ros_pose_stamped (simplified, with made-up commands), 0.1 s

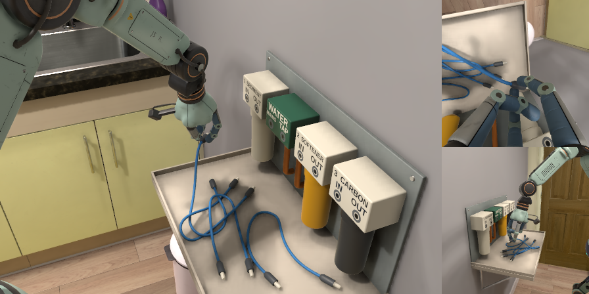R 440 361 981, 17 26 -95, 54 78 31, 21, tips 0 28 102, 12 5 148, -13 5 148. Camera 270 -487 1564, 20 79 -58, 97 -26 -2
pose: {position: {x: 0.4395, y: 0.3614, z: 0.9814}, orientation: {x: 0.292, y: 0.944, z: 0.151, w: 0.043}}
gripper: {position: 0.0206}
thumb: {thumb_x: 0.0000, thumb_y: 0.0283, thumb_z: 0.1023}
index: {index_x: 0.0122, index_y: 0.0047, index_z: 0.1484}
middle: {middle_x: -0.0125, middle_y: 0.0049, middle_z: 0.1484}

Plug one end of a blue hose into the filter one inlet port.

pose: {position: {x: 0.4500, y: 0.3749, z: 1.0024}, orientation: {x: 0.368, y: 0.916, z: 0.147, w: 0.059}}
gripper: {position: 0.0057}
thumb: {thumb_x: 0.0000, thumb_y: 0.0280, thumb_z: 0.1027}
index: {index_x: -0.0036, index_y: 0.0019, index_z: 0.1411}
middle: {middle_x: 0.0032, middle_y: 0.0021, middle_z: 0.1410}
